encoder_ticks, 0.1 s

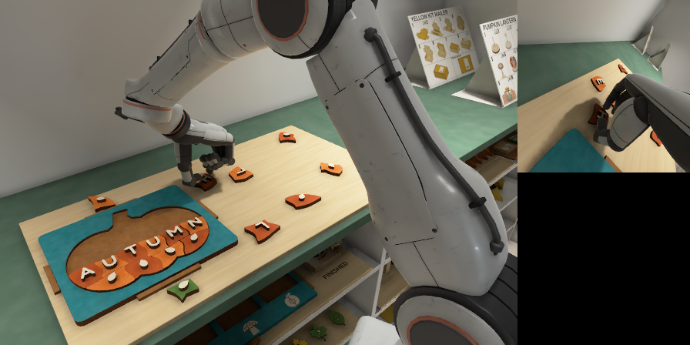R joints 15 31 92 -67 70 87, 631 -300 828, 0 -5 -100, -9 -99 5, 11, tips 25 43 154, 25 90 157, 9 62 105, -14 57 94, -30 55 84. Torso joints 397. Base. Camera 110 336 1313, 43 -75 -50, -87 -49 -3
2220,2397,3095,1290,2841,3036,11,25,43,154,25,90,157,9,62,105,-14,57,94,-30,55,84,397,0,0,2048

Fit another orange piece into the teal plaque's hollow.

2221,2401,3097,1289,2834,3043,11,25,43,154,25,90,157,8,62,105,-14,58,94,-30,56,84,397,0,0,2048
